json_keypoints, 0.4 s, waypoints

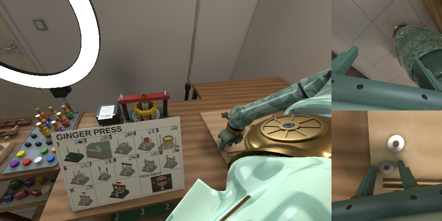R 174 -546 845, 0 -1 -100, -35 -94 1, 44. L 154 336 781, -1 0 -100, 0 -100 0, 110. Base. Head -45 41. Camera 111 -60 1423, 53 -53 -66, -71 -71 0
{"right": {"points": [173.7, -545.3, 965.1, 184.9, -516.4, 844.8, 162.7, -576.3, 845.3]}, "left": {"points": [154.8, 336.8, 901.5, 154.1, 271.2, 781.8, 153.9, 401.2, 781.2]}, "base": [0.0, 0.0, 0.000], "head": [-0.787, 0.724]}

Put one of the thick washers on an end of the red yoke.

{"right": {"points": [174.0, -544.8, 960.7, 185.2, -516.0, 840.4, 162.9, -575.8, 841.0]}, "left": {"points": [154.7, 336.9, 901.4, 154.0, 271.3, 781.7, 153.9, 401.3, 781.1]}, "base": [0.1, 0.0, 0.000]}
